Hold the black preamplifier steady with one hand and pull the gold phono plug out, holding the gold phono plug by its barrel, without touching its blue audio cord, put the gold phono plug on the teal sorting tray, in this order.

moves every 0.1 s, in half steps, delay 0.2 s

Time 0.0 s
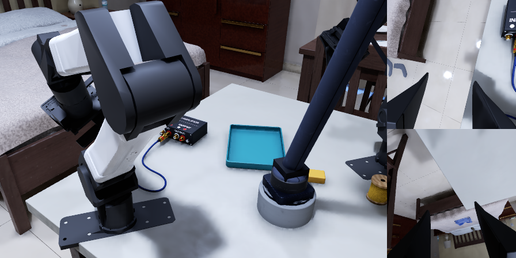C529 R597585472457579543427498431075 L445587423492577563578544456075

hold
R492496497500498500500 L500498500498508504500
R477492491500496498500 L502494500495522509500
R460488480498494496500 L506488501493538513500
R444484470499492494500 L510482503492550519460
R437484463499490494500 L514484502492558521460
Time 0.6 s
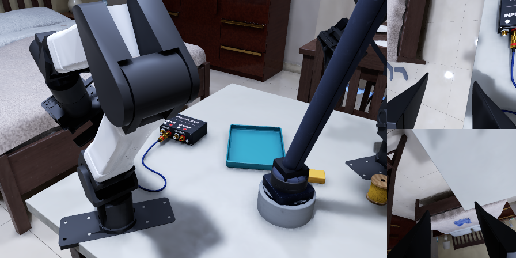C529 R593584470457580541429498429075 L446587423496579561569546444075

R429486460499488494500 L516486502493564523460
R424490454499488494500 L518490502494566521500
R420492453499488494500 L521492504496568521500
R422492453501488494500 L525494503498568518500
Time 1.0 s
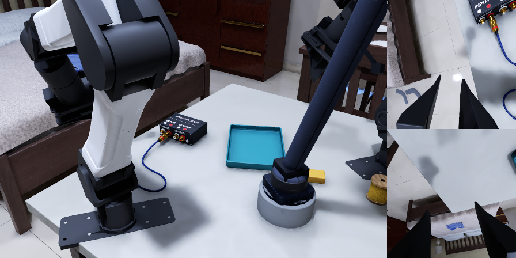C529 R578582462457582537435500424075 L449585423507583556533551420026

R420490455504486496500 L525496505500570518500
R417488457506486495500 L525498505502570518500
R415490459506488497500 L525500503504570516500
R417494459504488498500 L524500501506570513500
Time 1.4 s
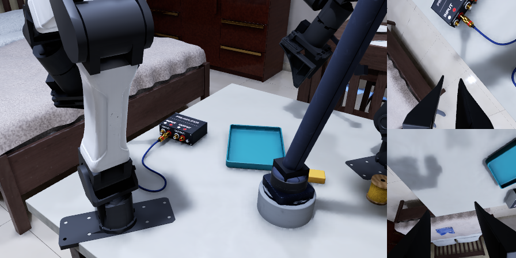C529 R563581453457584534442503419075 L453585424520585548487551415026

R417494457504488500500 L524502501506570513500
R415494457506488499500 L523502503508570513500
R411496458506488501500 L523504503509570511500
R409500458506488501500 L523504505511570509500
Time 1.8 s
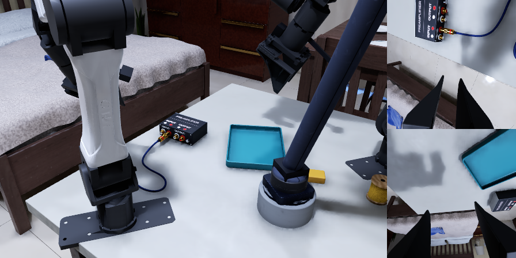C529 R547581444456584532448506415075 L457586424532587539445550433026

R408502456506488503500 L523506505513570507500
R409502458506488503500 L523506505515570504500
R407506462505488506500 L521506504517570504500
R408510468505488506500 L521506504516570502500
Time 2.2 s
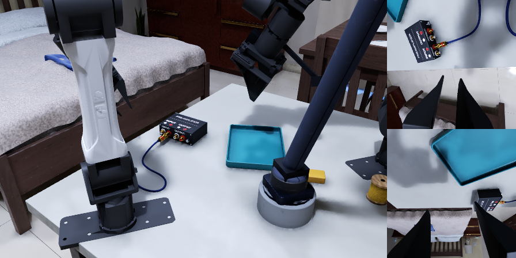C529 R531582435453582531456509411075 L461588424542586528419550470026

R410516470505488506500 L521508504518568502500
R413520476505490506500 L521510504518566500500
R419524481505490507500 L520510502520566498500
R432526488503492508500 L516508502518560496500
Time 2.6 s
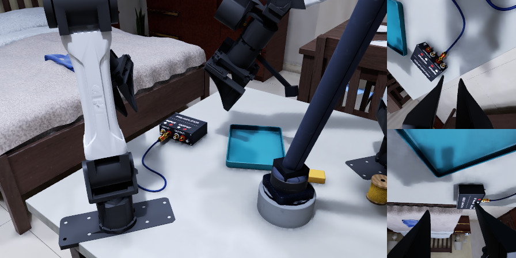C529 R514585430448580530463510408075 L464590424551585517414549515026

R445524492503494506500 L512506503516550496500
R459518497502494504500 L510504503512534497500
R476508499
hold
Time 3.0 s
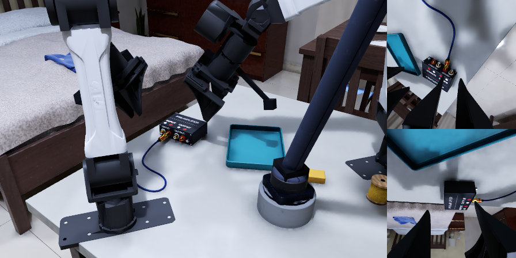C529 R504590428444578529466510406075 L467591424556583507425546547026

hold
R490500497 L504500502
R481504494500498504500 L512510503500500496500
R473508493499498506500 L522522501499496494500
R471516491499498508500 L530532501497494492500
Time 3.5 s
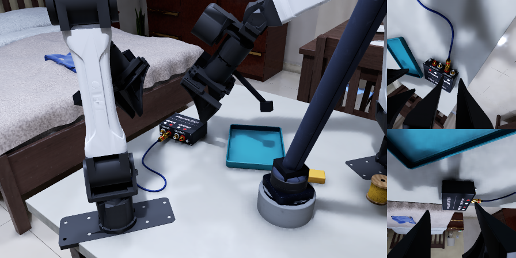C529 R504591428444578528467510406075 L467591425556583507426546549026

R473524491499498506500 L532534498497494494500
R477528493499496506500 L532532500497494494500
R486530498 L530530499495494494500
R492530501500498500500 L522524499495496494500
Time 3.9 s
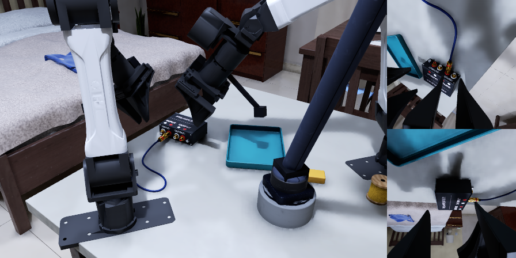C529 R499592427441575528467509406075 L471596425558581509426548546026

R494526503500498500500 L516520498
hold
hold
hold
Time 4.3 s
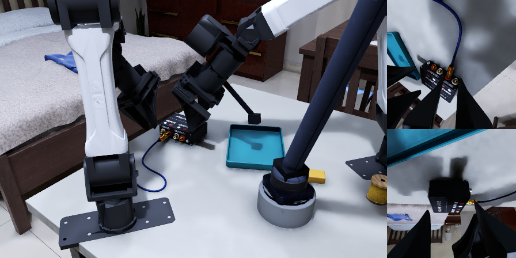C529 R497596428438574528468508406075 L475600426559580510425550544026

R498522504 L512514499498498496500
R499532506500502498500 L520522500
R507534511498514496500 L524526499
R516530514494528497500 L524526499
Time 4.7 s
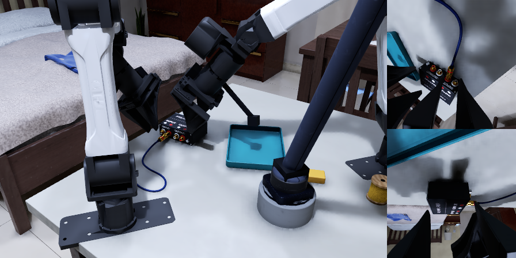C529 R496598428438574527468508406075 L476602426560579510425551543026

R512524513488536503500 L522526499
R505526507487536506500 L520524498496500498500
R500524502489524505500 L516520496
R500520498490512503460 L512516497
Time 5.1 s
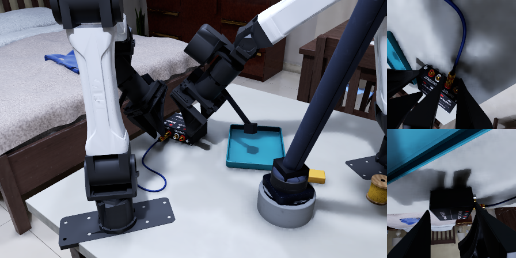C529 R497601429442574534450500413075 L480607426560579510425551543026

R500514500494506501460
R502512502496504500490 L506508497498500498500
R502512502498504498490
R502512500498502498490 L506506495
